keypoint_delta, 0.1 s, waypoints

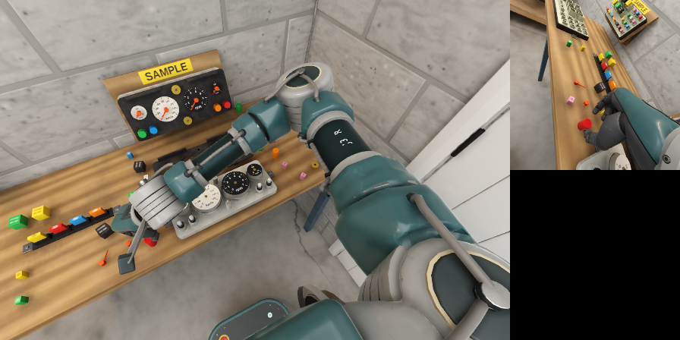R -271 544 181, 0 100 0, -98 0 19, 21, tips 15 22 124, 15 72 126, 7 43 74, -10 40 66, -21 39 59. Base. Camera 598, 0 82 57, 100 0 0

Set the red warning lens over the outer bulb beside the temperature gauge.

R500519500t500500500i500500500m500500500r500500500l501500500 B500501500
